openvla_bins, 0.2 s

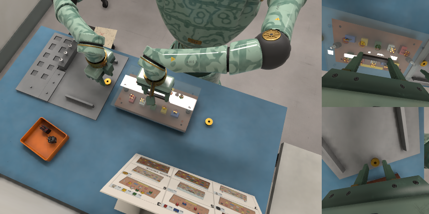R -210 -111 922, 1 38 93, 48 -81 33, 40. L -16 -44 848, 1 38 92, -93 -34 15, 69. Base. Camera 1671, -1 -39 -92

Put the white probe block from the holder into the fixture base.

128 128 128 128 128 128 92 128 129 131 128 128 128 138 128 128 128
